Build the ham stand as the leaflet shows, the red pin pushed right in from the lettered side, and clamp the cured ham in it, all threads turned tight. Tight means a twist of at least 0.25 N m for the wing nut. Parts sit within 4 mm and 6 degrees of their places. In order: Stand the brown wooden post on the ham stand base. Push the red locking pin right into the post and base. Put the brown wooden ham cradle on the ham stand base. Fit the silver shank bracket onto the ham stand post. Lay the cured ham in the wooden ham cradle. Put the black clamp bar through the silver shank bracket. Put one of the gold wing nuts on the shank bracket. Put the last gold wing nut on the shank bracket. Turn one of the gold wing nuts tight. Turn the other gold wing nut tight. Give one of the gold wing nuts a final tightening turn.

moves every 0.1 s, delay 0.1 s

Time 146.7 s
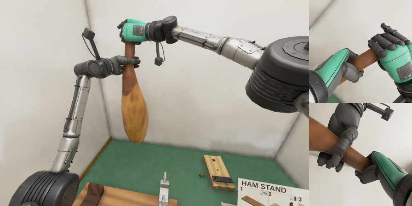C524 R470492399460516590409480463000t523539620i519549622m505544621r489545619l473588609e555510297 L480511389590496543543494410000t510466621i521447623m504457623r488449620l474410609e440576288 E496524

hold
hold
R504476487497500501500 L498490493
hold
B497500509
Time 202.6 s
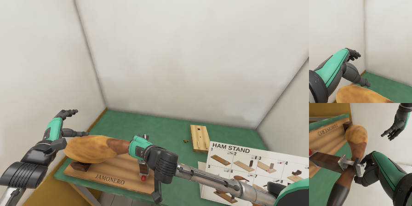C536 R487612327512564576401501515027t515519624i515577625m507543573r490541562l478539558e585596271 L421588337526557578555558440093t515507624i521400625m504399626r488399622l473401605e410600204 E488536

Rr500500502
Ri501500500r500500502
R499498496r500500502
R498492490i500499500l501500500
R497485483r500499501
R495479477i499498500r500499501
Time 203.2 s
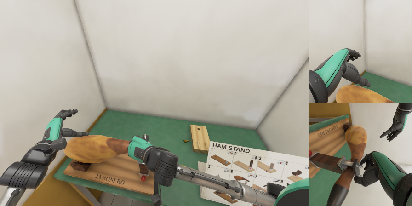C536 R486609323512564576401501515026t515519624i515576625m507544574r490541565l479539559e584596270 L421588337526557578555558440093t515507624i521400625m504399626r488399622l473401605e411600204 E488536

R497475479498502499500i500498500
R502472491494505499500e483502511
R508475511491508499500
R515484534489510499500
R522494549488512500500
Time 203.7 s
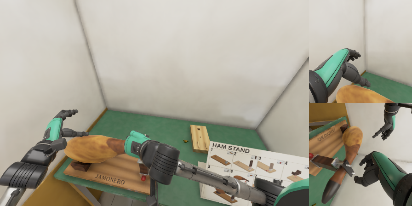C536 R489598324520572567403504524025t515519624i515575625m507544574r490540566l479539559e577597276 L421588337526557578555558440093t515507624i521400625m504399626r488399622l473401605e411600205 E488536

R526498554488513500500
R528500552490515500500
R530503549491516501500
R532507546493518502500
R535512542494519502500
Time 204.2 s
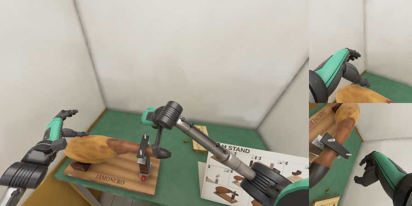C536 R505599349534583545413509549025t515519624i515575625m507544574r490540566l479539559e576593282 L421588337526557578555558440093t515507624i521400625m504399626r488399622l473401605e411600204 E488536

R537519538496519502500
R537526534498520502500
R535532530499520502500
R532537527500520501500
R529543524501520501500
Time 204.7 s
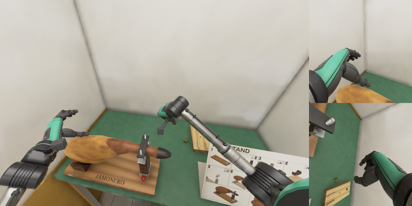C536 R523613366543586526435509575025t515519624i515575625m507544574r490540566l479539559e577593281 L421588337526557578555558440093t515507624i521400625m504399626r488399622l473401605e411600204 E488536

R526547522502520500500
R524550520503519499500
R521553518504519498500
R518555516505519497500
R515555514506518497500
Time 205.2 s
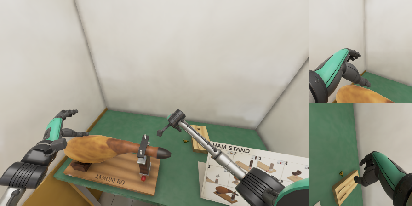C536 R536639376551585513466507594025t515519624i515574625m507544574r490540566l479539559e570597279 L421588337526557578555558440093t515507624i521400625m504399626r488399622l473401605e411600204 E488536

R514553513505516496500
R515551511505514497500
R516546510504511497500
R517542507503507498500
R516533505502504499500
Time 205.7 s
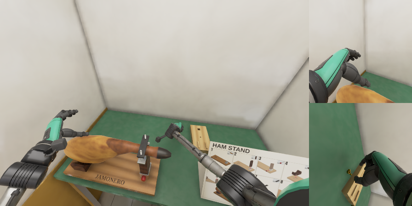C536 R545664381557582505489502599025t515519624i515574625m507544574r490540566l479539559e558597283 L421588337526557578555558440093t515507624i521400625m504399626r488399622l473401605e411600204 E488536

R513524502
R509514501
R504506500
hold
hold
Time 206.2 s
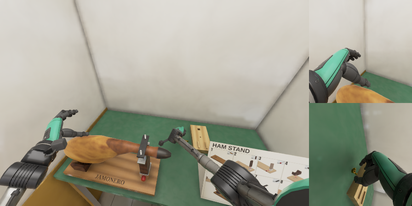C536 R549671382557582505490501600025t515519624i515574625m507544574r490540566l479539559e556596285 L421588337526557578555558440093t515507624i521400625m504399626r488399622l473401605e411600204 E488536

hold
R503504501501501500500t500503500i500497500
R507508503t500505500i500496500
R509511504t500502500i500499500
R509513504500501500500t500503500i500497500
R510514504t501509498i501491498m500500498r500500498l500500498
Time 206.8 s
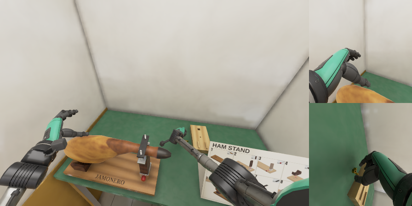C536 R552675383557582505491500600021t515522624i515572625m507544574r490540566l479539559e553594287 L421588337526557578555558440093t515507624i521400625m504399626r488399622l473401605e411600204 E488536

R510513504501501500500t500502500i500498500m499500500r499500500l500501500
R509511504t500498500i500502500l500500501
R508509503i499505501m500500502r500500501
hold
R502501500
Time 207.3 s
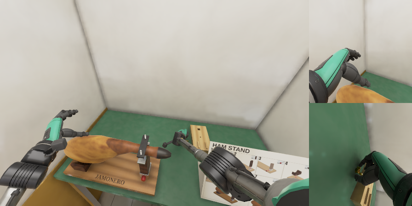C536 R557681385557582504493499600019t515523624i515570625m506544574r490540566l479539560e546588294 L421588337526557578555558440093t515507624i521400625m504399626r488399622l473401605e411600204 E488536

hold
hold
R501501500t500502500i500499500
R501502499t500504500i500496500
R501502499
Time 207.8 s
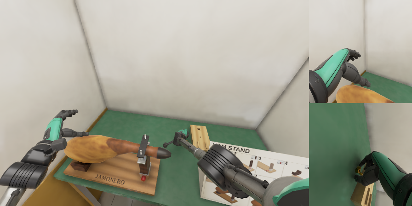C536 R557681385557582505493499600019t515523624i515571625m506544574r490540566l479539560e546588294 L421588337526557578555558440093t515507624i521400625m504399626r488399622l473401605e411600204 E488536

Rt500504500i500496500
Rt501504500i501495500
Ri501495500
Rt501503500i501494500
Rt501503501i501494500
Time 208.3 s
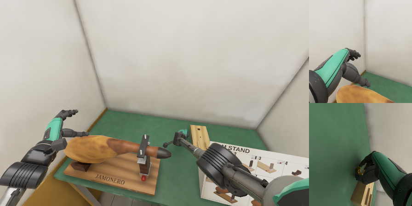C536 R557681385557582505493499600012t515529624i515568626m507544574r490540566l479539560e546588294 L421588337526557578555558440093t515507624i521400625m504399626r488399622l473401605e411600204 E488536

Rt500503500i501493499
Rt500504500i501492499
Rt501505500i501493500
Ri501494500
Rt500502500i501493500
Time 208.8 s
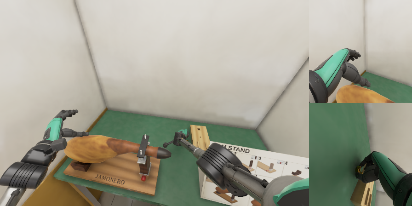C536 R557681386557582505493499600005t515533625i515563626m507544575r490540566l479539560e546588294 L421588337526557578555558440093t515507624i521400625m504399626r488399622l473401605e411600205 E488536

Rt500506498i501492497m500500499l500500499
Rt501512496i502486495m500500497r500500497l501500497
Rt502518493i504481492
Rt502516494m500500497r500500497
Rt501515495i503482494m500500497r500500497l501500497
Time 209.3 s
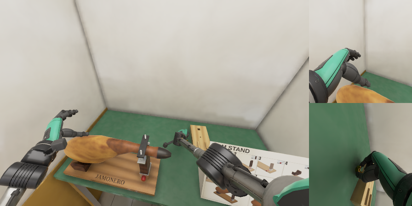C536 R557681386557582505493499600000t515537624i516559625m507544572r490540563l479539557e546588294 L421588337526557578555558440093t515507624i521400625m504399626r488399622l473401605e411600204 E488536

Rm500500497
Rm500500497r500500497
Rt502514495m500500497r500500497l500500498
R501502498
R501497498t502515495i503483493m500500497r500501497l500501498
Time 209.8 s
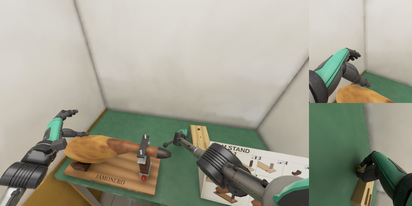C536 R557681386557582505493499600000t515536624i516559626m507544567r490540559l479539554e546588294 L421588337526557578555558440093t515507624i521400625m504399626r488399622l473401605e411600204 E488536

R501491499499501500500
R501486500t502512496i503486495m500500497l500501499
R500485500t501508497i501492497m500500497r499501499l500501499
R500491499t501506498i501494498m500501498
R500496500t501507498r499502499l500501499
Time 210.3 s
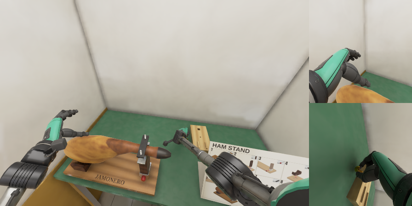C536 R557675385557582504494500600001t515535624i516559625m507544563r490541557l479541552e554593288 L421588337526557578555558440093t515507624i521400625m504399626r488399622l473401605e411600204 E488536

hold
hold
R500502500
R500505500
R500508500
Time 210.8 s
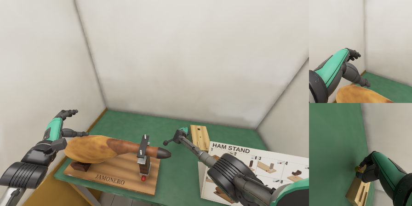C536 R557676385557582504494500600002t515535624i516559625m507545563r490542556l478541551e553593289 L421588337526557578555558440093t515507624i521400625m504399626r488399622l473401605e411600204 E488536

R500510500
R499509500
R499507500
R500504500
hold
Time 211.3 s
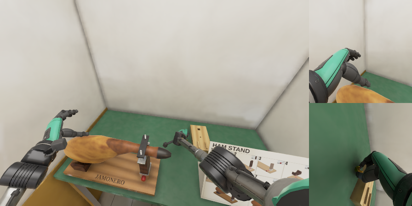C536 R557680385557582504494500600002t515535624i516559625m507545563r490542556l478541551e547589293 L421588337526557578555558440093t515507624i521400625m504399626r488399622l473401605e411600204 E488536

hold
hold
R500500499t501504499i500496499
Rt500499500i500499500
Ri500501500
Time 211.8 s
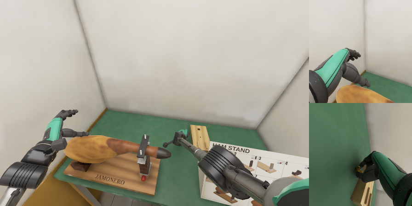C536 R557680385557582504494500600003t515534624i516560626m507545563r490542556l478541551e548589293 L421588337526557578555558440093t515507624i521400625m504399626r488399622l473401605e411600204 E488536

Rt500498500i500502500
R499500499t500498500i500503500
R498499499t500498500i500503500
R497499500t500494500i500507500m500498503r500499502l500500502
R497499500i499507500m500499503r500498506l500499503
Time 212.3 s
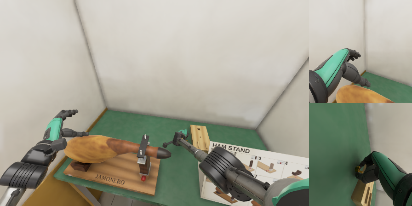C536 R557680385557582504494500600009t515530624i516564625m507545563r490542557l478541551e548589292 L421588337526557578555558440093t515507624i521400625m504399626r488399622l473401605e411600204 E488536

Ri499504500m500499507l501498506
R500499500t500498500m500499507
Rm499500506r500500502l500500503
Rm499500504r500500502l500500502
Rt500503500i500497500m500501503r500500504l500500503
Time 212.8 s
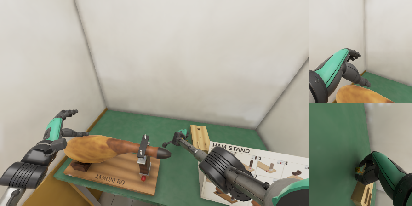C536 R556680385557582504494500600015t515526624i515568626m506543572r490540563l478540557e548589292 L421588337526557578555558440093t515507624i521400625m504399626r488399622l473401605e411600204 E488536

R499500500t500504500i500494500l501499502
R498501500t500504500
Rt500504500i501494500
Rt500503500i501494500
Rt500504500i501494500
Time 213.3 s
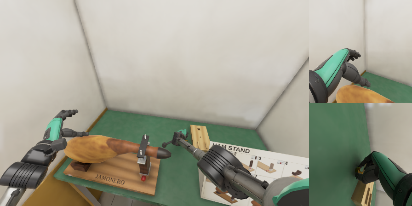C536 R556680385557582504494500600007t515531624i516562626m507544574r490540566l479539560e546589293 L421588337526557578555558440093t515507624i521400625m504399626r488399622l473401605e411600204 E488536

Rt500503499i500495498r500500499
Rt501510497i501490496m500500497r500500497l500501498
Rt502516495i503485494l501500497
Rt502517494i503485494m500500497r500500497l501500497
Rt501514496i502487496m500500497r500500497l501500497
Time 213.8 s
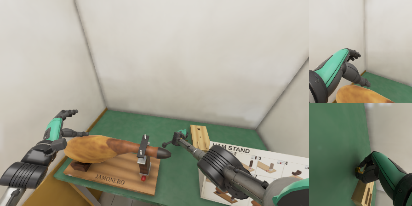C536 R556680385557582504494500600004t515533624i516559625m507544571r490540563l479539557e546589293 L421588337526557578555558440093t515507624i521400625m504399626r488399622l473401605e411600204 E488536

Rt501508498i501492498m500500497r500500497
Rt501506498i501493498m500500497r500500497l500500498
R500499500i501493498m500500497r500501497l500500498
R500492500m500500497l500500498
R501484500m500500497r500501498l500501498
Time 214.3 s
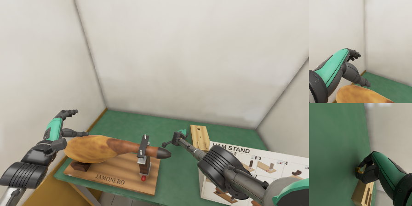C536 R555679385557582504494500600005t515532624i516559625m507544567r490541559l479539553e549590291 L421588337526557578555558440093t515507624i521400625m504399626r488399622l473401605e411600204 E488536

R501474499
R500467498t501509498i501491497m500500497r500501498l500501499
R498461495t501511497i501490496m500501498l500501499
R496457492t501512497i502488496
R492454487t501514496i502487495r500501499l500501499e525506484
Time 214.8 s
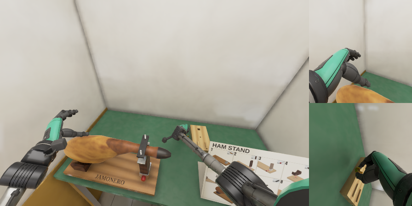C536 R554662383557582504493499600005t515532624i516559625m507545563r490542557l478541552e562597282 L421588337526557578555558440093t515507624i521400625m504399626r488399622l473401605e411600204 E488536

R490451483500499500500t502516495i503485495
R489450480i503484494m500500499
R489450479
R488450480
R488449480499500499500
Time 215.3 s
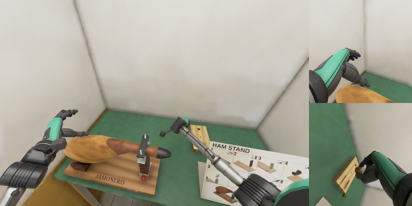C536 R549636372557582506492499600004t515533624i516559625m507545562r490542556l478542551e571599275 L421588337526557578555558440093t515507624i521400625m504399626r488399622l473401605e410600204 E488536

R487450480
R486450480499499500500
R484451479
R482451478
R479453478500500499500
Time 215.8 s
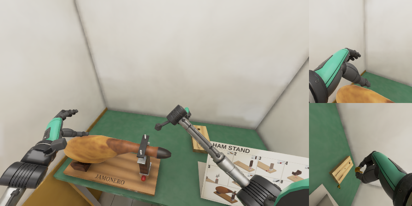C536 R541611361557582507490499599004t515533624i516559625m507545562r490542556l478542551e571599276 L421588337526557578555558440093t515507624i521400625m504399626r488399622l473401605e410600204 E488536

R476454477500499499500e488495514
R472458476500499499500
R467461475500498500500
R462466475500498500500e457504505
R458471476500497499500e436511489
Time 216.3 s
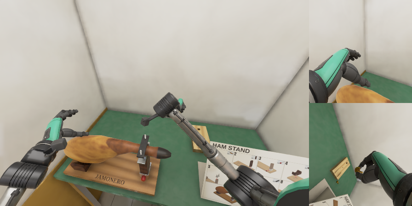C536 R526591348557582509486498599004t515533624i516559625m507545562r490542556l478542551e560598281 L421588337526557578555558440093t515507624i521400625m504399626r488399622l473401605e410600204 E488536

R454483479501494499500e443510485
R451496483501491498500
R450508488501488498500
R451513491499486500500t502511497i501489497r499501499
R455513492498486501500t502509497i501491497
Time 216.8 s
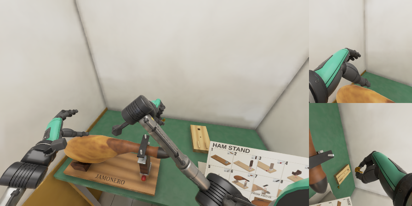C536 R502590341556580519470498595004t515533624i516559625m507545562r490543556l478542551e541600276 L421588337526557578555558440093t515507624i521400625m504399626r488399622l473401605e411600204 E488536

R460513492498489501500t502511497i501489496e489498499
R472517495499493501500t502512496i502487495e497500499
R486522497t501514496i502486495e504504494
R496522499t501516495i503484494
R500518500t501511497i502490497
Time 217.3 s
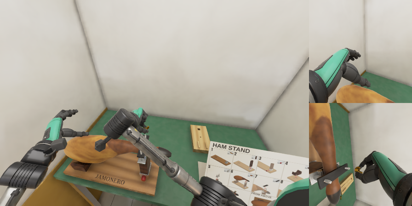C536 R489599339553581524459500591004t516533624i516559625m507545562r489543556l478542551e539601274 L421588337526557578555558440093t515507624i521400625m504399626r488399622l473401605e411600204 E488536

R501510501t500506498i501494498
hold
Rm500500501r500500501
hold
R500500499500499501500
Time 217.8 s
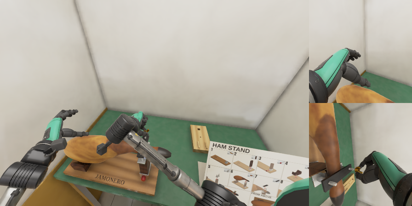C536 R489602339553581524459500591005t516532624i516559625m507545563r490543556l478542551e540602273 L421588337526557578555558440093t515507624i521400625m504399626r488399622l473401605e411600204 E488536

R500501499500499502500
R500503499500499502500
R500504499
R500505499
R500505500
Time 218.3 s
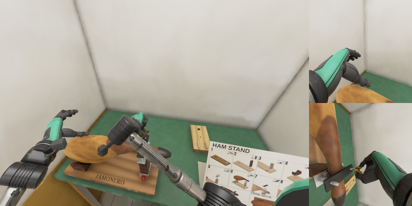C536 R489603338551582525458499591005t516532624i516559625m507545563r490543557l478542551e541602272 L421588337526557578555558440093t515507624i521400625m504399626r488399622l473401605e411600204 E488536

R500505500
R500505500
R500505500
R500505500
R500505500
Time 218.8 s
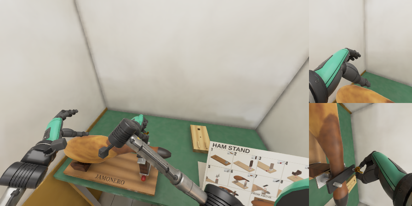C536 R489606339551582524458499591005t516533624i516560625m507545563r490543557l478542551e542603271 L421588337526557578555558440093t515507624i521400625m504399626r488399622l473401605e411600204 E488536

R500505499
R500504499
hold
R500501500
Rt499506499i501492498
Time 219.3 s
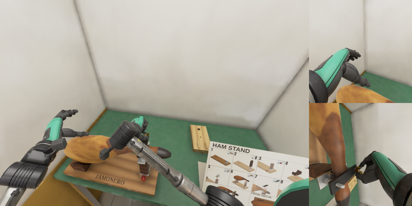C536 R489608339551582525458499591005t515533624i515560626m507545563r490543557l478542551e542603270 L421588337526557578555558440093t515507624i521400625m504399626r488399622l473401605e411600204 E488536

hold
Rt500506499
Rl501500501
Rt501503499i501496499
Rt500500499i500501500l500500499
Rt500499500l500500499
Rt500498500i500502500
Rt500498500i500502500
Rt500497500i500503500
hold
Ri499503500m500499505r500500503l501498502
Rt500499501m499500504r500498506l501498505
Rm499500505r500499504
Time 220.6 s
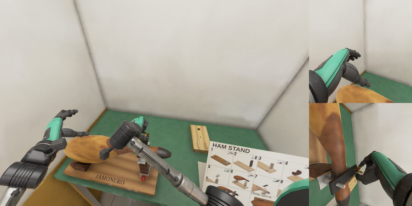C536 R489608339551582524458499591012t515529624i515566626m507544566r490543558l478540552e543603270 L421588337526557578555558440093t515507624i521400625m504399626r488399622l473401605e411600204 E488536

Rt500499500m499501504r501497504
Rr500498504l500500503
Rm500500502
Rm500500502r500500502l500500503
Rm500500502r500501501
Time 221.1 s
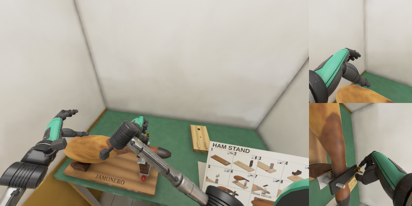C536 R489608339551582525458499591013t515528624i515567626m506545571r490540565l478539558e543603270 L421588337526557578555558440093t515507624i521400625m504399626r488399622l473401605e411600204 E488536

R498496498m500500502
R494489495
R489480492m500500501
R485473489m500499501e486490515
R490469489499498501500e493489520
